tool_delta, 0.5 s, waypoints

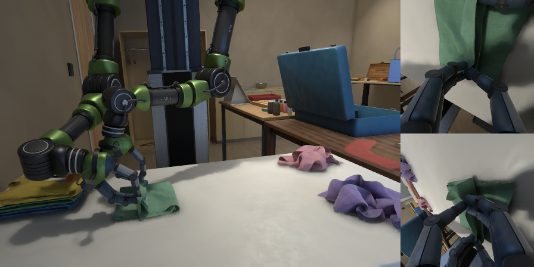R -182 300 593, 66 74 14, -74 67 -5, 0, tips 0 -8 144, 12 4 145, -12 5 145. L -202 300 707, 40 91 9, -88 41 -24, 0, tips 0 4 145, 12 -7 146, -12 -8 147. Base. Camera 1149, -1 24 97, 100 4 0

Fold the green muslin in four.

R501515506500500500500t500521488i500484491m500485492 L499513510500500500500t500477486i500518491m500520490 B500500500
